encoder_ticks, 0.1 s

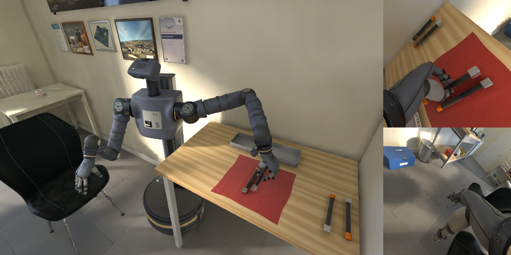R joints 24 12 -12 125 9 -110 18, 500 -184 -7, 0 0 -100, 100 0 0, 96, tips 15 -12 123, 21 106 124, 4 106 125, -13 107 122, -28 104 102. L joints 56 116 -64 102 86 -73 63, 292 642 56, -11 -31 -95, -30 -90 32, 10, tips 15 -33 124, 23 -58 126, 6 -58 125, -11 -42 56, -22 -42 51. Torso joints 586. Base. Camera 996 564 734, -80 -29 -52, -31 95 -6
2321,2187,1906,3475,2156,802,2257,96,15,-12,123,21,106,124,4,106,125,-13,107,122,-28,104,102,2685,3365,1315,3203,3031,1216,2764,10,15,-33,124,23,-58,126,6,-58,125,-11,-42,56,-22,-42,51,586,0,0,2048

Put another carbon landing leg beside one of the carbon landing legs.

2321,2187,1907,3476,2157,802,2257,96,15,-12,123,21,106,124,4,106,125,-13,107,122,-28,104,102,2681,3352,1315,3214,3030,1215,2784,0,18,-56,116,21,-46,122,5,-48,120,-11,-43,56,-21,-42,51,586,0,0,2048
